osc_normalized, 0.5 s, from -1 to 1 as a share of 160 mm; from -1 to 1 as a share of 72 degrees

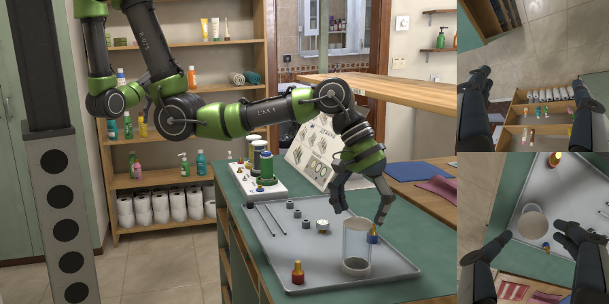R 408 -609 1001, -1 4 -100, -24 97 4, 67, tips 0 -43 145, 12 41 147, -12 41 147. L 344 460 1051, 17 10 -98, -78 62 -7, 126, tips 0 75 145, 12 -74 147, -12 -74 147. Base. Camera -161 -1171 1345, 43 86 -26, 89 -46 -5

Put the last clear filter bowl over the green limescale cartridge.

[-0.004, 0.001, -0.071, 0.003, 0.007, 0.000, -0.06, 0.000, 0.000, 0.000, 0.000, 0.000, 0.000, 0.000, 0.000, 0.000, 0.000, 0.000, 0.000, 0.000, 0.000, 0.000, -1.00, 0.000, 0.000, 0.000, 0.000, 0.000, 0.000, 0.000, 0.000, 0.000, 0.000, 0.000, 0.000]
